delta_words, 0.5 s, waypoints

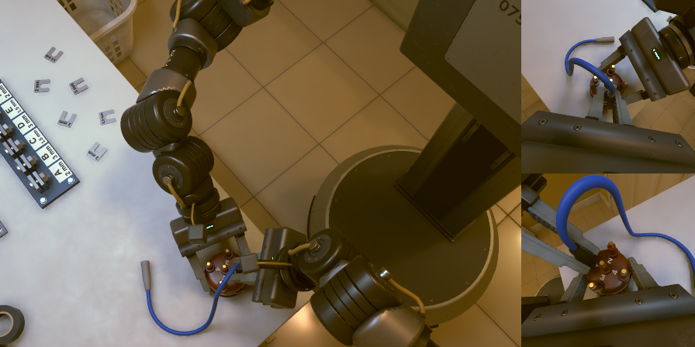R -58 902 172, 29 69 -66, -92 1 -40, 69. L -33 860 170, -62 77 12, 19 0 98, 16. Camera 929, 0 93 36, 100 0 0

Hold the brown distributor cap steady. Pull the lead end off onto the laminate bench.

R left 1 down 3 away 1 tipaway 1 tipleft 1 close 10 L left 1 up 28 away 1 tipleft 1 close 16
